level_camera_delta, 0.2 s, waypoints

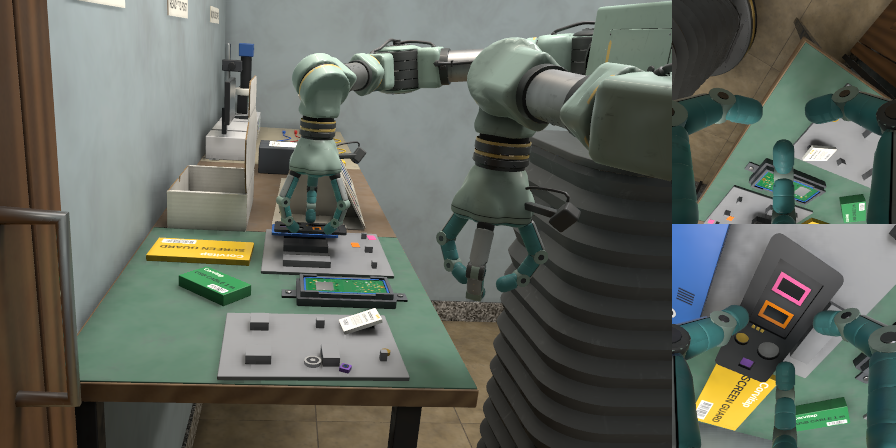R -21 307 995, -1 100 0, 7 0 -100, 55, tips 0 -39 147, 28 18 146, -29 18 146. L 189 269 649, 0 100 0, -40 0 -92, 36, tips 0 26 133, 22 -13 133, -22 -13 133. Base. Camera 1235, 2 29 96, 100 -7 0

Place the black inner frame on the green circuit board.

R515491452500500500485t500504499i499498499m501498499 L500500500500499500499t500501500i500501500m499500500 B500500500
